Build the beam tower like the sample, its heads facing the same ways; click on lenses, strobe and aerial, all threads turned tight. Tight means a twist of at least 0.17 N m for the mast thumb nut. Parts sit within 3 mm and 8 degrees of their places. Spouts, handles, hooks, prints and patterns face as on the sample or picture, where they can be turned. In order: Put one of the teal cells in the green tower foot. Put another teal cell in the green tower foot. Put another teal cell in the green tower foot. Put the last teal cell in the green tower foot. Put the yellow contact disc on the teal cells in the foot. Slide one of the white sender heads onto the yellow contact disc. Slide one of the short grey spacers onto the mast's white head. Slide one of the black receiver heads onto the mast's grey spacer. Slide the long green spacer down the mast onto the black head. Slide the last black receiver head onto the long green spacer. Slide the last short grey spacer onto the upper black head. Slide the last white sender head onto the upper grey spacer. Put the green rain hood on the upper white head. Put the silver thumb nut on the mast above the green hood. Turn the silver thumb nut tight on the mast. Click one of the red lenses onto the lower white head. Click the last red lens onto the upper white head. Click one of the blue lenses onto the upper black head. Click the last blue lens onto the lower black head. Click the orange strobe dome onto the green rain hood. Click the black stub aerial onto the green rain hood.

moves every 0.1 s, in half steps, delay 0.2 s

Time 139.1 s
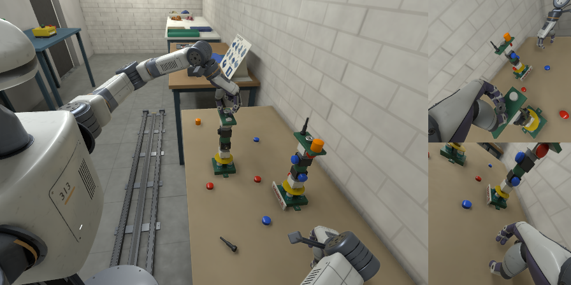C536 R578652330500600500534500594044t515517624i524576625m506576626r490540566l478539560e509600257 L516593433500600500402500522018t515470624i524438625m506436624r490457555l478459551e421575466

hold
hold
L503508503500486500500
L503504503500472500500e492492500
L501500501500464500500
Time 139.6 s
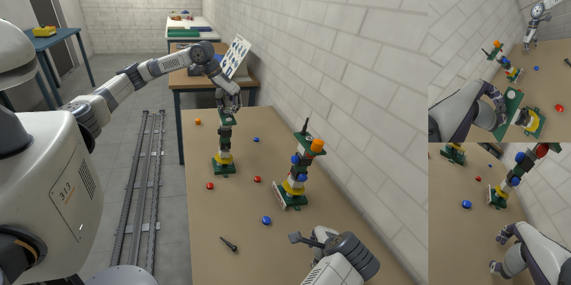C536 R578652330500600500534500594044t515517624i524576625m506576626r490540566l478539560e509600257 L516593433501600499406501535018t515471624i524438624m506436624r490457555l478459551e422575466

L501498501500462500500
L501496501500462500500
L500494503500464500500
L501494501500464500500
L501494501500462500500
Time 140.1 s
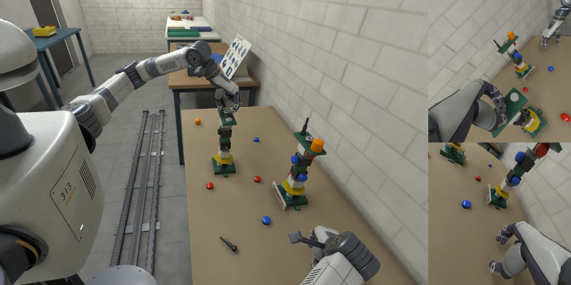C536 R579652330500600500534500594044t515517624i524576625m506576626r490540566l478539560e509600256 L516592433501600499400501506019t514471624i524438625m506436625r490457555l478459551e421574466

L500492503500464500500
L500492503501464499500t502479493
L501490501501464499500
L501490501500462500500
L500488503500462500500
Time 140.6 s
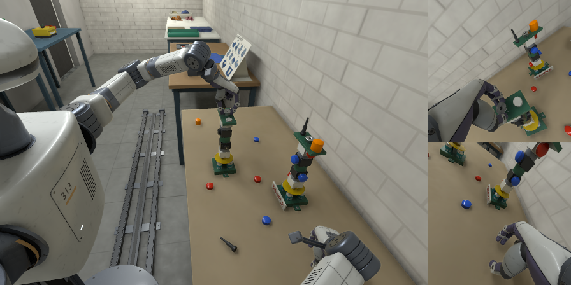C536 R579652330500600500534500594044t515517624i524576625m506576626r490540566l478539560e509600256 L516592433500600499403500474019t514471624i524438625m506436625r490457555l478459551e424572466

L500488503501464499500
L501486501501464499500e522482493
L501486501501466499500
L500486503501476499500
hold
